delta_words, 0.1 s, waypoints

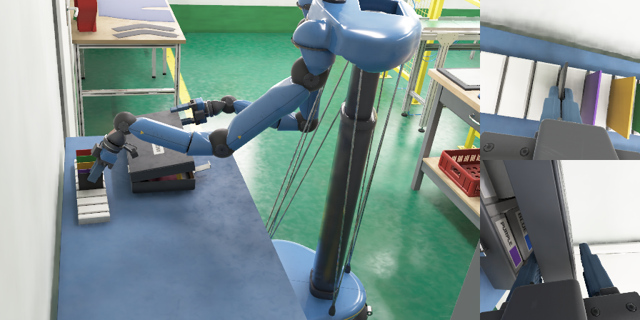R -182 1001 2048, -95 22 -22, -21 -98 -5, 52. L -411 1030 1608, -48 87 -14, -28 0 96, 6. Base. Camera 1102, 4 50 87, 100 -8 0

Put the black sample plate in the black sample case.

R left 1 tipaway 0 close 1 L right 9 up 24 near 8 tipaway 0 close 2 B500500499
